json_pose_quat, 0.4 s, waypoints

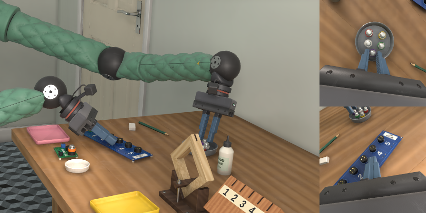R 843 351 21, 52 63 -58, 77 -63 0, 0. L 967 587 31, 12 -34 -93, -94 -33 0, 19. Camera 1937 -394 523, -74 61 -29, 62 78 7
{"right": {"position": [0.843, 0.351, 0.021], "rotation": [0.195, -0.803, -0.382, -0.413], "gripper": 0.000}, "left": {"position": [0.967, 0.587, 0.031], "rotation": [0.107, 0.801, -0.570, 0.149], "gripper": 0.019}}

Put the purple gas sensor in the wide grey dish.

{"right": {"position": [0.844, 0.350, 0.015], "rotation": [0.190, -0.809, -0.383, -0.403]}, "left": {"position": [0.968, 0.586, 0.037], "gripper": 0.018}}
